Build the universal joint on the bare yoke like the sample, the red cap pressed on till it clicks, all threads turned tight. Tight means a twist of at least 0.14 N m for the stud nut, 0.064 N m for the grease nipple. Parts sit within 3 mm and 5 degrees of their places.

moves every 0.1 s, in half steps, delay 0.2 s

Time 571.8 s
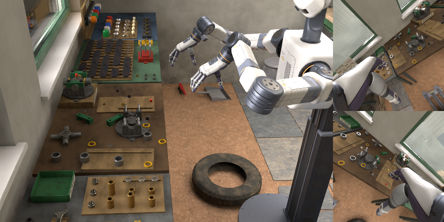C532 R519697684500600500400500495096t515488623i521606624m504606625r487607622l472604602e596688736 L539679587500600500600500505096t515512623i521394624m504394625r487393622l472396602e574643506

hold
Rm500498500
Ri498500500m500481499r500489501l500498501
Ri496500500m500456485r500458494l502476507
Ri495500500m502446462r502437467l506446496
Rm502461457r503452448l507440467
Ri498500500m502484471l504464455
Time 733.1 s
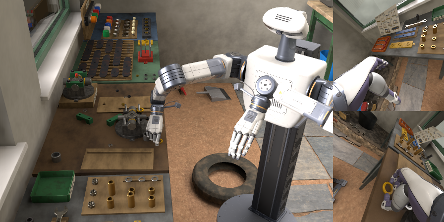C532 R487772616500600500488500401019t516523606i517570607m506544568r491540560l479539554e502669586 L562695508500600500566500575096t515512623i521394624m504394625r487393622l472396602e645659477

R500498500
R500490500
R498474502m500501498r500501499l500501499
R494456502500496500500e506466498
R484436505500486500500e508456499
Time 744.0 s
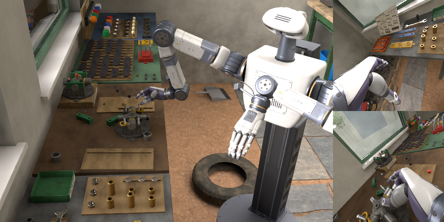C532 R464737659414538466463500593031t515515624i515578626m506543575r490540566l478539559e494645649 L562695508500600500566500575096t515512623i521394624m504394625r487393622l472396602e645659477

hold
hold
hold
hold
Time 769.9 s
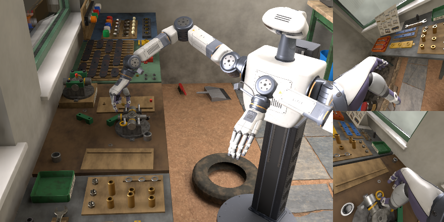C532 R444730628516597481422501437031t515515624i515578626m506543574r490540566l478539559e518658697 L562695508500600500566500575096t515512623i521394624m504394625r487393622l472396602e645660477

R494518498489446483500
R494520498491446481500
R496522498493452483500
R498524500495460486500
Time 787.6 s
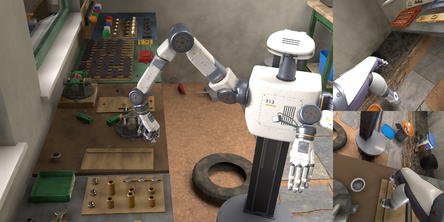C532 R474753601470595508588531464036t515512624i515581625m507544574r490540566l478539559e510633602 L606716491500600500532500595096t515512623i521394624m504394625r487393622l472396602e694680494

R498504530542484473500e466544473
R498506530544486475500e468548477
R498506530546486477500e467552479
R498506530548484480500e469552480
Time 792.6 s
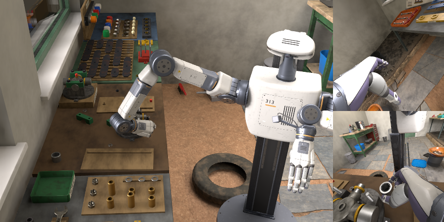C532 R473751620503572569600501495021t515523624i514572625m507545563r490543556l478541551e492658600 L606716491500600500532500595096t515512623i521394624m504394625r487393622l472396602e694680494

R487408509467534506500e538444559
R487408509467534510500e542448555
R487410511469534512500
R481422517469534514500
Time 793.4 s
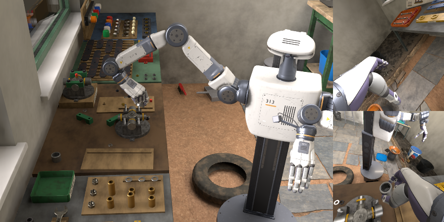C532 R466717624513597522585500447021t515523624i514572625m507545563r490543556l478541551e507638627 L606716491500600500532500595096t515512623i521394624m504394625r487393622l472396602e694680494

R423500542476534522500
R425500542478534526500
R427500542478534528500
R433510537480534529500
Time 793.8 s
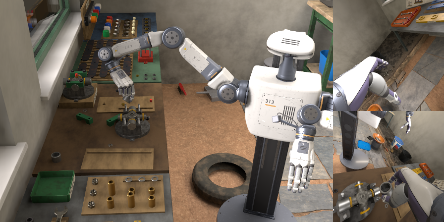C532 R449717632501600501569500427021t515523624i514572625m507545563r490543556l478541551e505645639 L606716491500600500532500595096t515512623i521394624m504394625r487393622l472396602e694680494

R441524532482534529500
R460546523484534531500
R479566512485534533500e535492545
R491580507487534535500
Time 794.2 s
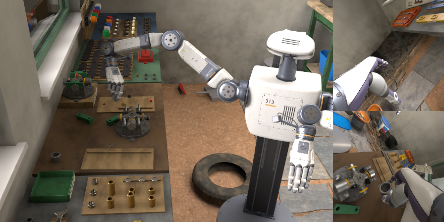C532 R434720639479597488548500412021t515523624i514572625m507545563r490543556l478541551e505653649 L606716491500600500532500595096t515512623i521394624m504394625r487393622l472396602e694680494

R496588506489536535500
R496590504491536533500
R498586502494532532500
R504572500496526528500
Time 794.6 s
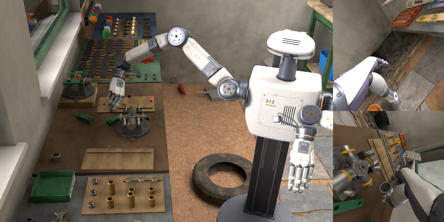C532 R431738641453587488524500403021t516523624i514572625m507545563r490543556l478541551e512653659 L606716491500600500532500595096t515512623i521394624m504394625r487393622l472396602e694680494

R512552501498520522500
R516528501501512512500
R516510499
R508500499500500502500
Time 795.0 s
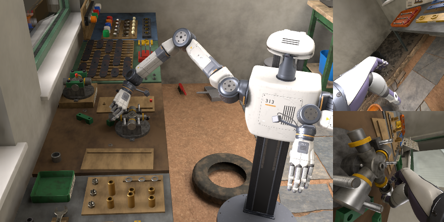C532 R431751642437577496506500400021t516522624i514572625m507545563r490543556l478541551e519661671 L606716491500600500532500595096t515512623i521394624m504394625r487393622l472396602e694680494

hold
hold
R502498500
Rt502540483
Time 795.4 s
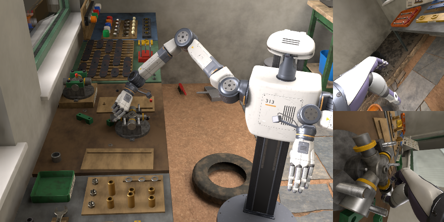C532 R432752642436576496505500400021t516523624i514572625m507545563r490543556l478541551e521662674 L606716491500600500532500595096t515512623i521394624m504394625r487393622l472396602e694680494

hold
hold
R502498500500496502500
R504496500500494502500
R504496502500496502500
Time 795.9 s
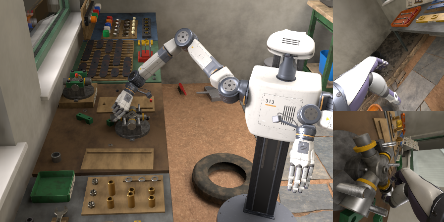C532 R432752642436576496505500400021t515523624i514572625m507545563r490543556l478541551e521661674 L606716491500600500532500595096t515512623i521394624m504394625r487393622l472396602e694680494

hold
R500498500
hold
hold
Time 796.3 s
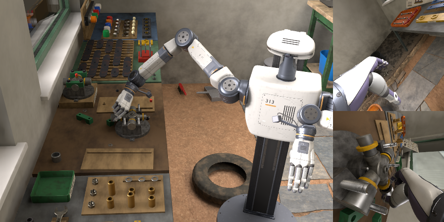C532 R433751642435576494508500400021t515523624i514572625m507545563r490543556l478541551e522662674 L606716491500600500532500595096t515512623i521394624m504394625r487393622l472396602e694680494

hold
R504498500
R506498500
R506498500500500498500
R508498501
hold
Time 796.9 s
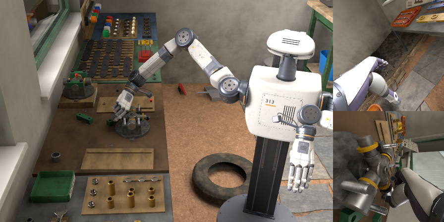C532 R433751642435576494508500400021t515523624i514572625m507545563r490543556l478541551e522662674 L606716491500600500532500595096t515512623i521394624m504394625r487393622l472396602e694680494

hold
hold
R508498499
R516500499500500502500
R522498500
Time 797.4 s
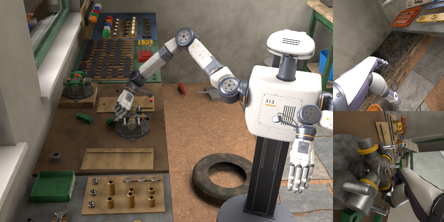C532 R434751642436576494508500400021t515523624i514572625m507545563r490543556l478541551e522661674 L606716491500600500532500595096t515512623i521394624m504394625r487393622l472396602e694680494

R522498500500502502500
R522498500
R518498499500502500500
R512498501
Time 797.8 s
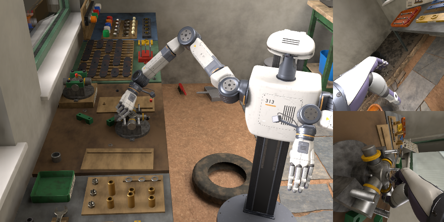C532 R438752642435576495508500400021t515523624i514572625m507545563r490543556l478541551e526660676 L606716491500600500532500595096t515512623i521394624m504394625r487393622l472396602e694680494

hold
hold
hold
R502500498t502533488i506466487
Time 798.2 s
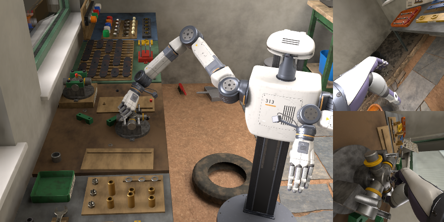C532 R440752643435575496507500400021t515523624i514572625m507545563r490543556l478541551e528660677 L606716491500600500532500595096t515512623i521394624m504394625r487393622l472396602e694680494

Rt500513497i502486497
Rt500499500i499501500
Rt501498500i499503500
Rt501497500i500505500
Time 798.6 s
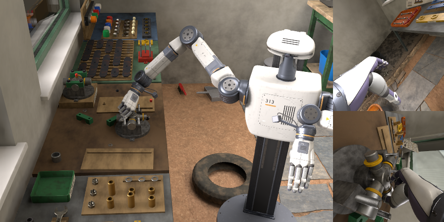C532 R440752643435575496507500400022t514522624i515572625m507545563r490543556l478541551e528660677 L606716491500600500532500595096t515512623i521394624m504394625r487393622l472396602e694680494

Rt501493500i501508500m500499505r500500503l501498502
Ri501504500m500499506r500498506l500498505
Rt500497500i500501500m500500506r500499503l500498505
Rt500501500i500499500m500500506r500498505
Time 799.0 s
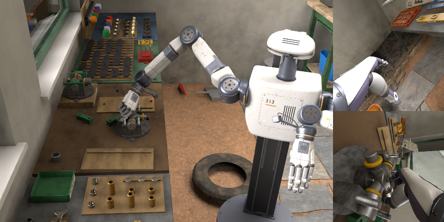C532 R441752642435576495507500400030t515517624i514578625m507545564r490543557l479541552e528660677 L606716491500600500532500595096t515512623i521394624m504394625r487393622l472396602e694680494

Ri500499500m500499505r500499504l501500502
Rr500499504l501500502
Rt500501500m500499502
Rr500500502l500500502
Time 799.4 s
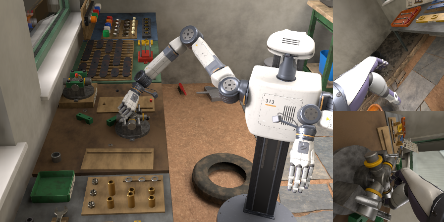C532 R441752642435576495507500400032t515514624i515579625m507544572r490541563l478539557e528660677 L606716491500600500532500595096t515512623i521394624m504394625r487393622l472396602e694680494

R500498500t500497500i500503500
R500492500
R500484500
R500474498500506500500
R498466494500512500500
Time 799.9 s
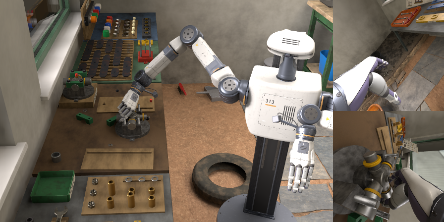C532 R440750642435576495507500400035t515513624i515581625m507543574r490541566l479539559e528659677 L606716491500600500532500595096t515512623i521394624m504394625r487393622l472396602e694680494

R497468488500524500500
R495474484502536500500
R496480480502542500500
R494482477500546500500
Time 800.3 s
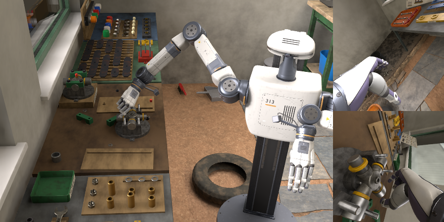C532 R440744641435576504494500400035t515512624i515581625m507543574r490541566l479539559e531655676 L606716491500600500532500595096t515512623i521394624m504394625r487393622l472396602e694680494

R494484477500548500500
R494486477502548500500
R494486479502546500500
R492486477502546500500
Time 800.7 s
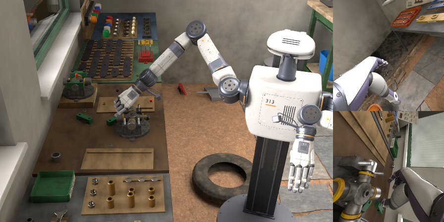C532 R439740637440576527461501408035t515512624i515581625m507543574r490541566l479539559e534654677 L606716491500600500532500595096t515512623i521394624m504394625r487393622l472396602e694680494

R490490477502548500500
R490494475502548500500
R490498473502548500500
R488500475504548500500
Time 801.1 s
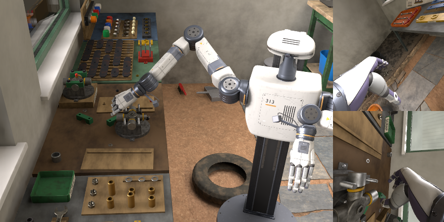C532 R438738633453575546432502427035t515512624i515581625m507543574r490541566l479539559e530661679 L606716491500600500532500595096t515512623i521394624m504394625r487393622l472396602e694680494

R488500475504548500500
R488500475502548498500
R488500475502548498500
R488500477502548498500
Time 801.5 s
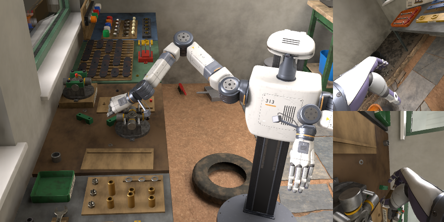C532 R436738628472575560411503455035t515512624i515581625m507543574r490541566l479539559e517665673 L606716491500600500532500595096t515512623i521394624m504394625r487393622l472396602e694680494

R488500477502548500500
R488500477502546500500
R490500477502546498500
R490500477502546498500
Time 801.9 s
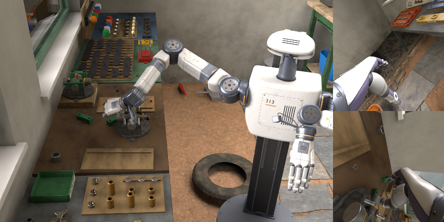C532 R434738623496575566401504489035t515512624i515581625m507543574r490541566l479539559e504671662 L606716491500600500532500595096t515512623i521394624m504394625r487393622l472396602e694680494

R488502477502546498500
R488500479502546498500
R488500479500546498500
R489500481500542500500
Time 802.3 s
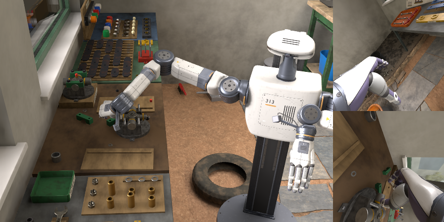C532 R433738618520574564403505524035t515512624i515581625m507543574r490541566l479539559e494681650 L606716491500600500532500595096t515512623i521394624m504394625r487393622l472396602e694680494

R493500485502532500500
R495500492502522500500e488510469 Le500502500
R490502493494512504500e493498483
R481506488487506507500e499496490
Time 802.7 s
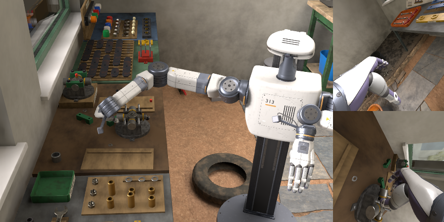C532 R431738614537574556413506549035t515512624i515581625m507543574r490541566l479539559e487691639 L606716491500600500532500595096t515512623i521394624m504394625r487393622l472396602e694680494

R463508481475504516500e498498498
R450512474466504523500
R438512469458504529500
R436514467456504531500
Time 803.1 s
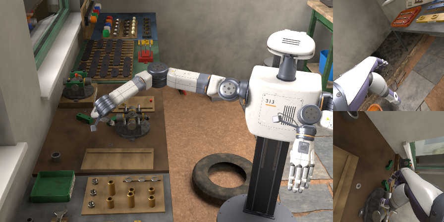C532 R426740611533583544416506553035t515512624i515581625m507543574r490541566l479539559e487690637 L606716491500600500532500595096t515512623i521394624m504394625r487393622l472396602e694680494

R434516467453504533500
R435518465453504533500
R434518467455504533500
R434518467455504533500
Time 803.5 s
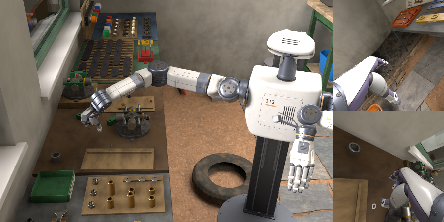C532 R411744602514598513416505554035t515512624i515581625m507543574r490541566l479539559e487689638 L606716491500600500532500595096t515512623i521394624m504394625r487393622l472396602e694680494

R436520467455506533500
R434520467455506535500
R434522467455504535500
R436524465455504535500
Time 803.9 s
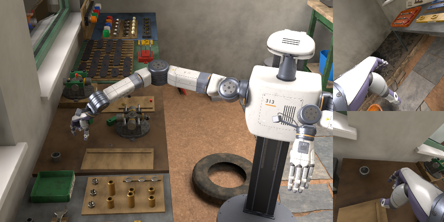C532 R396748594491598481418503557035t515512624i515581625m507543574r490541566l479539559e488689639 L606716491500600500532500595096t515512623i521394624m504394625r487393622l472396602e694680494

R435526465455506535500
R435526465457506535500
R444528470463504531500
R456532475470502526500
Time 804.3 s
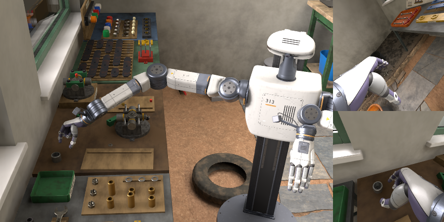C532 R381752586467582453419501559035t515512624i515581625m507543574r490541566l479539559e487692637 L606716491500600500532500595096t515512623i521394624m504394625r487393622l472396602e694680494

R471528484481502517500
R487524491489502507500
R496512498
R500506500500500502500
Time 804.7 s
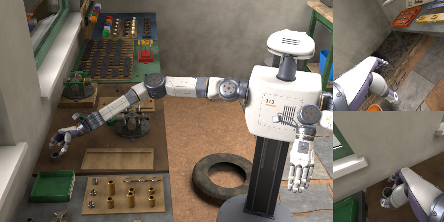C532 R373757580454565439420500560035t515512624i515581625m507543574r490541566l479539559e485702631 L606716491500600500532500595096t515512623i521394624m504394625r487393622l472396602e694680494

hold
hold
hold
hold
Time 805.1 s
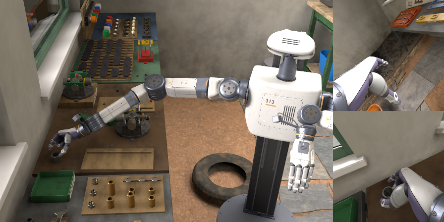C532 R372758580454564439420500560035t515512624i515581625m507543574r490541566l479539559e485703630 L606716491500600500532500595096t515512623i521394624m504394625r487393622l472396602e694680494

hold
R502510500
R502520500
R500528498
R500528500
R500524500
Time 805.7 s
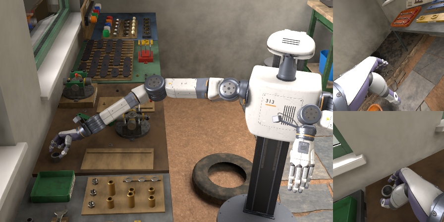C532 R373761580454564439420500560035t515512624i515581625m507543574r490541566l479539559e485704629 L606716491500600500532500595096t515512623i521394624m504394625r487393622l472396602e694680494

R500516500
hold
hold
R500500500
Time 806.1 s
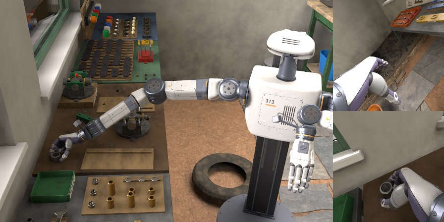C532 R373765580454564439420500560035t515512624i515581625m507543574r490541566l479539559e485707628 L606716491500600500532500595096t515512623i521394624m504394625r487393622l472396602e694680494

hold
Rt500506500i500495500
hold
Rt500505500i500495500
Rt500504500i500495500
Rt500504500i500495500
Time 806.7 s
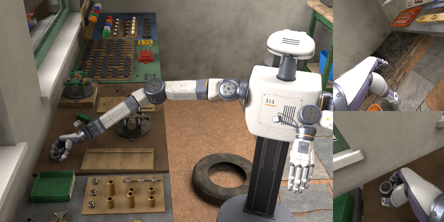C532 R373765580454564439420500560028t515517624i515577625m507543574r490541566l479539559e485707627 L606716491500600500532500595096t515512623i521394624m504394625r487393622l472396602e694680494

Rt500504500i500495500
Rt500501500i500501500
Rt501514497i502485497m500500499r500500499l500500499
Rt502530491i504470491m500500497r500500497l501500497
Rt504540484i506460483
Rm500500497r500500497l501501497
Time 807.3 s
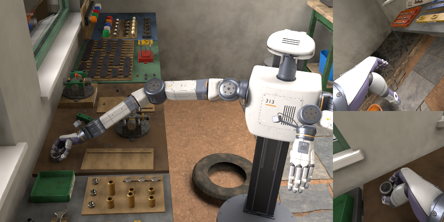C532 R373765580454564439420500560022t515521624i515572625m507543574r490541566l478539559e485707627 L606716491500600500532500595096t515512623i521394624m504394625r487393622l472396602e694680494

Rt505541483i507460482m500500497r500500497
Rm500500497r500500497l501501498
Ri506459482m500500497r500500497l500500498
hold
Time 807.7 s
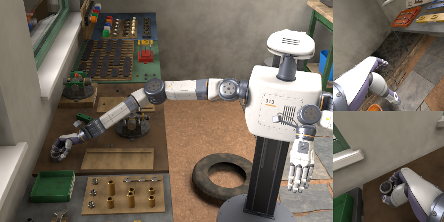C532 R373765580454564439420500560020t515523624i515572625m507543569r490541562l479540555e485707627 L606716491500600500532500595096t515512623i521394624m504394625r487393622l472396602e694680494

Rm500500497r500501497l500500498
R500496500
R500490500m500500497r500501498l500501498
R500474500
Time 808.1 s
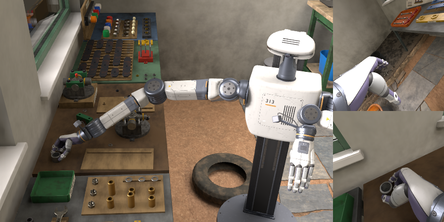C532 R373765580454564439420500560020t515523624i515572625m507543566r490541558l479540553e485707627 L606716491500600500532500595096t515512623i521394624m504394625r487393622l472396602e694680494

R502454500m500501498r499501498l500501499
R502426502
R502404502
R504390504500500498500
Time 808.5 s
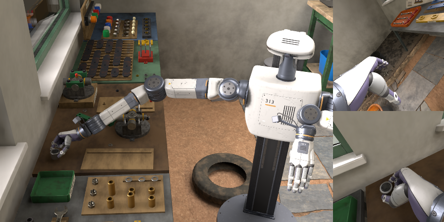C532 R373759580454564439420500560020t515523624i515572625m507544563r490542556l478541551e485704629 L606716491500600500532500595096t515512623i521394624m504394625r487393622l472396602e694680494

R512394507504502496500
R535418519511508491500
R560448531517512483500
R579472544524518478500
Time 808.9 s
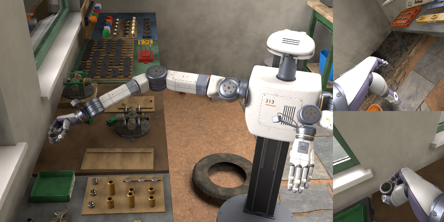C532 R375737581454567441421500562020t515523624i515572625m507544563r490542556l478541551e486694636 L606716491500600500532500595096t515512623i521394624m504394625r487393622l472396602e694680494

R592488553530522472500e523450540
R596496556530522470500
R596498556529522468500
R596498556529522466500
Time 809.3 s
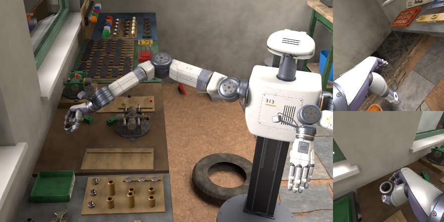C532 R392732592460583461431500572020t515523624i515572625m507544563r490542556l478541551e491682645 L606716491500600500532500595096t515512623i521394624m504394625r487393622l472396602e694680494

R596498558527524464500
R596500558525524464500
R596500558523524462500
R594498557521524461500
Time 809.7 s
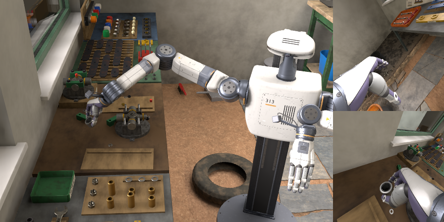C532 R413733605477596484444500583020t515523624i515572625m507544563r490542556l478541551e495674650 L606716491500600500532500595096t515512623i521394624m504394625r487393622l472396602e694680494

R592498557521524460500
R594500559519524459500
R594502559517522459500e520466506
R593502563515524457500e525444494
